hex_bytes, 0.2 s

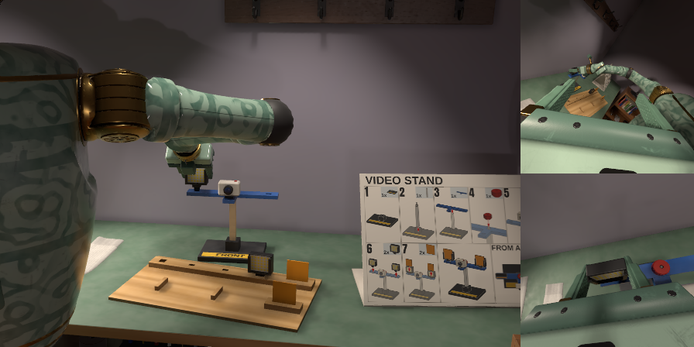R -164 406 1448, 9 68 73, 99 -1 -11, 58. L -606 140 1210, 97 10 20, 22 -39 -89, 110. Camera 626, 0 27 96, 100 -1 0

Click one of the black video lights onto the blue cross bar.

7CF805826800800800913800800800800800800000
